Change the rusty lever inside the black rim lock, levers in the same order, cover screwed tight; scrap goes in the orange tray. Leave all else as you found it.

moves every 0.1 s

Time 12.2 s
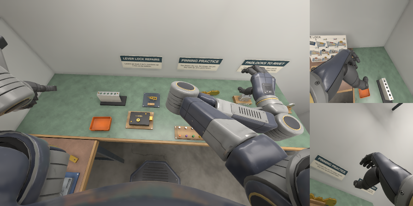C558 R595595344508565576507424564056t515511624i521582626m504583625r488582622l473585610e522580310 L404579317499578563599492511031t516487612i516425608m506457574r490460566l479461560e375550239 E503558

Rt499500500i500499500m500499500l500498500 Lt501489490i502510499
Rt500503500i500497500m500498500r500498500l500498499 Lt501490497i501511500
Rt501516498i500489499m500493499 Lt501489499i500505500
Rt500502500i500498500m500496500l500498500 Lt501491500i500504500
Rm500499500
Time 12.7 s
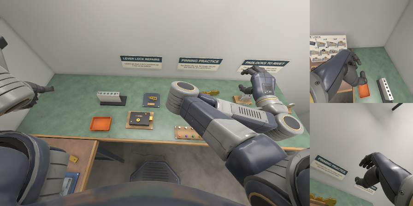C558 R595595344508565576507424564044t515519624i521577625m504579625r488580622l472582609e522580310 L404579317499578563599492511010t517472607i518436608m506457574r490460566l479461560e375550239 E503558

Lt500498500i500501500
Lt500499498i501507497m500500498r500500498l500499499
Lt500498500i500501500m500499500r499500500l500499500
Lt501497499i501504499m500499500r500500499l500500499
Lt500500501i499498501m500500501r500500501l500500501
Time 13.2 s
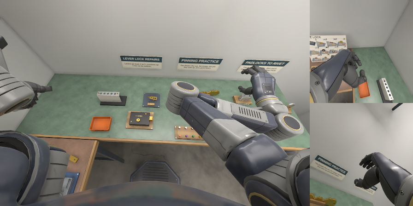C558 R595595344508565576507424564050t515514624i521579626m504579625r488580622l472582609e522580310 L404579317499578563599492511005t518468606i518440607m506456574r490460565l479461559e375550239 E503558

Lt500499500
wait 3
Lt500501500
L502499498
hold
hold
L501499498
hold
hold
L502499500500501500500
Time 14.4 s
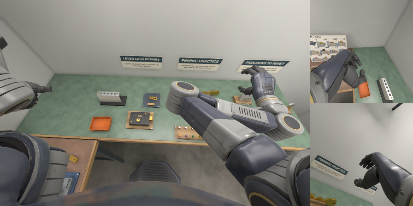C558 R595595344508565576507424564050t515514624i521579626m504579625r488580622l472582609e522580310 L404579317499578563599492511006t517468606i518438607m506457574r490460566l479461560e375550239 E503558

L504501505499503500500
L507504512499506499500e498508513
L511508520498509499500e496516521
L516512527496513500500e497520530
L522516532495517500500e500522536
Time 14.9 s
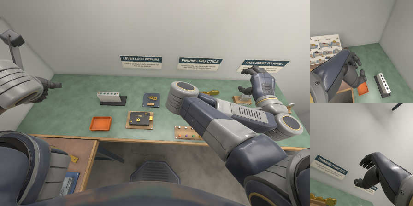C558 R595594344508565576507424564050t515514624i521579626m504579625r488580622l472582609e522580310 L409582326509580559600491498006t517468606i518438607m506457574r490460566l479461560e374555248 E503558

L528520536494520501500e502526540
L535527538493522503500e505529545
R501500499 L542534537492525504500e512531548
L549540534491527506500e518533549
L556546529491529508500e523534548
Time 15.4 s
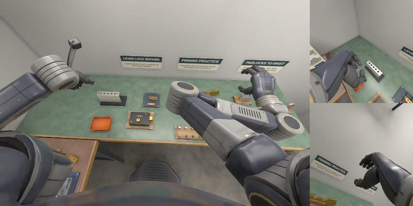C558 R595594344508565576507424564050t515514624i521579626m504579625r488580622l472582609e522580310 L429600345526589538590493457006t517468606i518438607m506457574r490460566l479461560e378571272 E503558

L561550522491530510500e528534545
L564553513492531512500e533533541
L565553504493531513500e535531535
L562552496494531514500e536529529
L557548489495529513500e534526522
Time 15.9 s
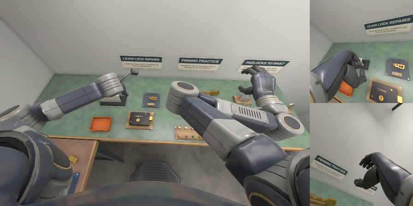C558 R595595344508565576507424564050t515514624i521579626m504579625r488580622l472582609e522580309 L462629350517598509552499415006t517468606i518438607m506457574r490460566l479461560e396588293 E503558

L550543484496527512500e531522517
L542536482497523510500e527518512
L532528483498518508500e521514507
L522519487499513506500e515510504
L512511492500508503500
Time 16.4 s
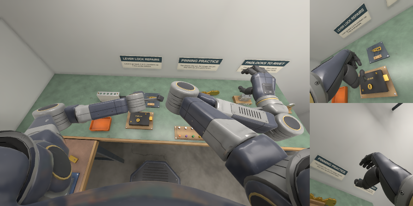C558 R595595344508565576507424564050t515514624i521579626m504579625r488580622l472582609e522580309 L482647343501600500516500401006t517468606i518438607m506457574r490460566l479461560e409598299 E503558

L504504496
hold
hold
hold
hold
L499499499
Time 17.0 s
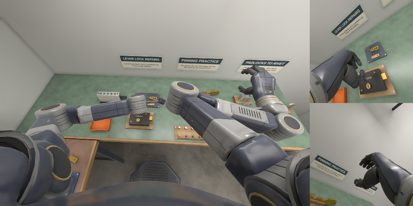C558 R595595344508565576507424564050t515514624i521579626m504579625r488580622l472582609e522580309 L483648342500600500513500401006t517468606i518438607m506457574r490460566l479461560e409598299 E503558

hold
hold
hold
Re498508496
Re496524487
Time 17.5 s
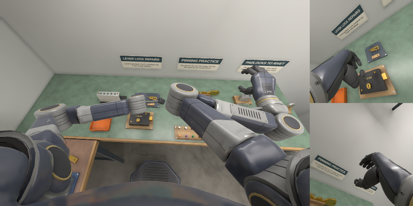C558 R595594344508565576507424564050t515514624i521579626m504579625r488580622l472582609e522581309 L483648342500600500513500401006t517468606i518438607m506457574r490460566l479461560e409598299 E503558

Re495534480
Re497536477
Re499536475
Re501536472
Re504534471
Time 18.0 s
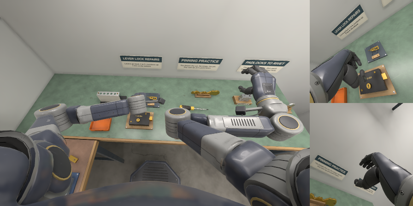C558 R595595344508565576507424564050t515514624i521579626m504579625r488580622l472582609e521600296 L483648342500600500513500401006t517468606i518438607m506457574r490460566l479461560e409598299 E503558

Re506532470
Re508531468
Re511529467
Re513527467
Re516524466
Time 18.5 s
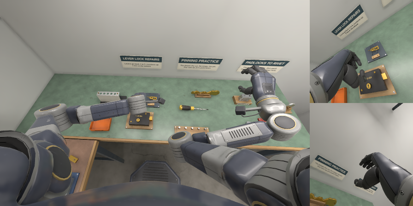C558 R595594344508565576507424564050t515514624i521579626m504579625r488580622l472582609e526617279 L483648342500600500513500401006t517468606i518438607m506457574r490460566l479461560e409598299 E503558

Re518522465
Re520520465
Re521516467
hold
R500499499501500500500e505503492
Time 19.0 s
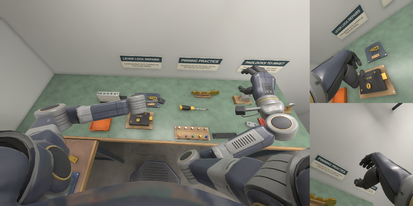C558 R595595344508565576507424564050t515514624i521579626m504579625r488580622l472582609e536626263 L483648342500600500513500401006t517468606i518438607m506457574r490460566l479461560e409598299 E503558

Re502501497
hold
hold
R500500498
Le500492507
Le499484512
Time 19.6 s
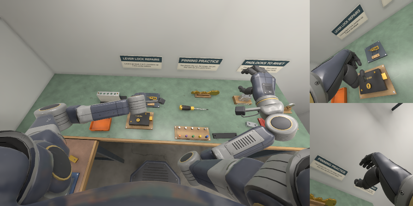C558 R595595344508564576507423564050t515514624i521579626m504579625r488580622l472582609e536626262 L483648342500600500513500401006t517468606i518438607m506457574r490460566l479461560e409597300 E503558

Le499481514
L500500500500501500500
L500500499500504500500
L500501499500512500500
L500502499500522500500
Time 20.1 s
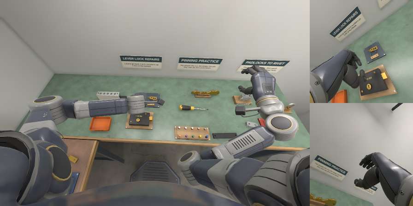C558 R595594344508564576507423564050t515514624i521579626m504579625r488580622l472582609e536626262 L483648342500600500504500400006t517468606i518438607m506457574r490460566l479461560e406590303 E503558

L500504500500533500500
L500506500500542500500e474466495
L500507500500546500500e480452504
L501507499500547500500e494439517
L501505500500540499500e509434525
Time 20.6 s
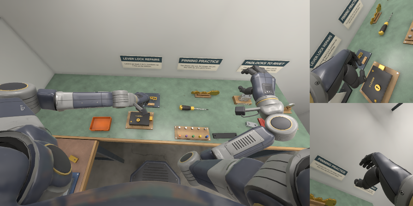C558 R595595344508564576507423564050t515514624i521579626m504579625r488580622l472582609e537627262 L484652342499600500434499425006t517468606i518438607m506457574r490460566l479461560e397569304 E503558

L501502501500524499500
L501500501500512499500
L501501498500508499500
L500500499500508500500e521473514
L500501498500508500500
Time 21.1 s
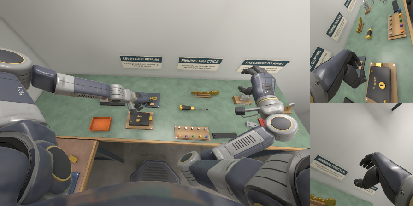C558 R595595344508564576507423564050t515514624i521579626m504579625r488580622l472582609e537627261 L484653342500600500415500447006t517468606i518438607m506457574r490460566l479461560e405551313 E503558

L500500500500508500500
L501500500500507500500
L501500500501507500500e527481510
L501501498500508500500e514491505
L500500497500508500500e505499502
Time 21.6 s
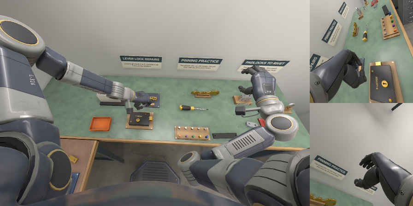C558 R595595344508564576507423564050t515514624i521579626m504579625r488580622l472582609e536627261 L484653343500600501408500460006t517468606i518438607m506457574r490460566l479461560e417539318 E503558

L499501497499508500500e501502501
L499502499499508500500
L501502500500514500500e505503503
R500500499 L502504500501530500500e510508506
Re498499504 L502506499500544500500e511518508
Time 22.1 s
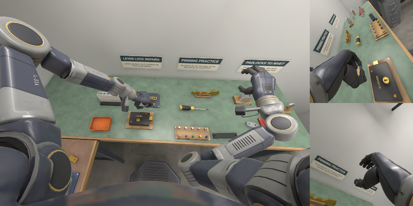C558 R595595344508564576507423564050t515514624i521579626m504579625r488580622l472582609e537627261 L484655343500600500401500489006t517468606i518438607m506457574r490460566l479461560e420541319 E503558

L501508498500550501500e513527509
L500508498500551501500e515534509
L500507497500552500500e517541507
L500507497500552500500e520546505
L499507497500551501500e531541506
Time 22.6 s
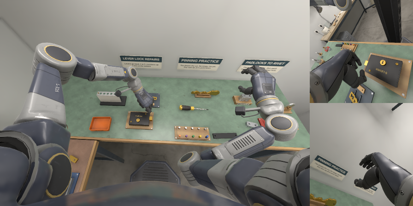C558 R595595344508564576507423564050t515514624i521579626m504579625r488580622l472582609e537627261 L485659343501600501434500575006t517468606i518438607m506457574r490460566l479461560e428560323 E503558

L499508497500551501500e543526506
L500507497500551501500e548516505
L501507497500551501500e544515501
L501507497500550501500e541510499
L500508497500547500500
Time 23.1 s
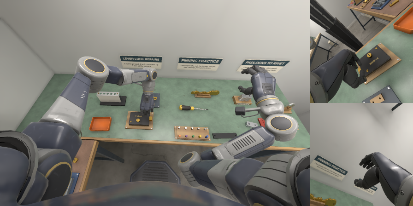C558 R595595344508564576507423564050t515514624i521579626m504579625r488580622l472582609e536627261 L484664342500600500523500597006t517468606i518438607m506457574r490460566l479461560e449570325 E503558

L499510498500539500500e526506498
L499513498500529500500e517511497
L499515499500517500500e512513496
L499514500500508500500
L499510499
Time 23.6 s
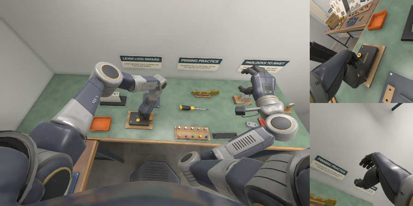C558 R595595344508564576507423564050t515514624i521579626m504579625r488580622l472582609e536627261 L484671342500600499565500576006t517468606i518438607m506457574r490460566l479461560e458574323 E503558

L500505499
hold
hold
L499499498
hold
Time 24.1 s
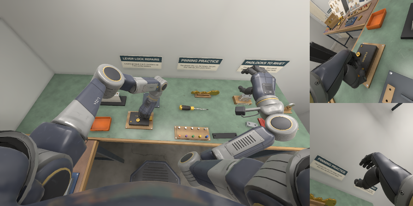C558 R595595344508564576507423564050t515514624i521579626m504579625r488580622l472582609e536627261 L484672342500600500565500576006t517468606i518438607m506457574r490460566l479461560e459575323 E503558

hold
L499500499
L500501499
L500503498
L500505498501500500500
L500506499
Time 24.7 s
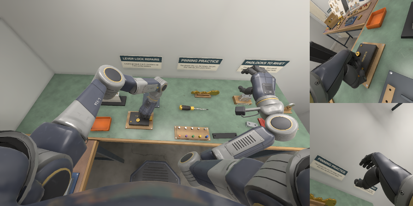C558 R595595344508564576507423564050t515514624i521579626m504579625r488580622l472582609e536627261 L485674341500600500565500576006t517468606i518438607m506457574r490460566l479461560e459576322 E503558

L500506499
L500505498
hold
Li500499501
Li500499502
Lt500500501
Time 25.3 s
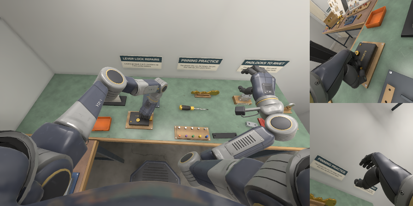C558 R595595344508564576507423564050t515514624i521579626m504579625r488580622l472582609e536627261 L485675342499600500565500576006t518468606i518438607m506457574r490460566l479461560e460578322 E503558

hold
Li499499502
L500501499t500500501
L500499498t500496500i500503501
L500499498t500495500i500504501
Li501505500
Li501505500
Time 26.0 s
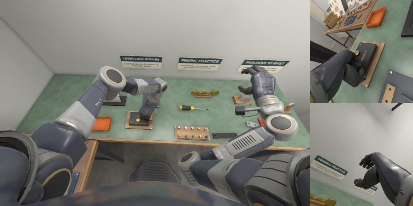C558 R595595344508564576507423564050t515514624i521579626m504579625r488580622l472582609e536627261 L485675341500600500565500576000t517464607i519443608m506457574r490460566l479461560e460577322 E503558

Lt500502500i501505500
Li500501499
Lt500498498i500503498m500500499r500500499l500500499
Lt500498498m500500497r500500497l500500497
Lt501497498i501504498
Lm500500497r500500497l501500497
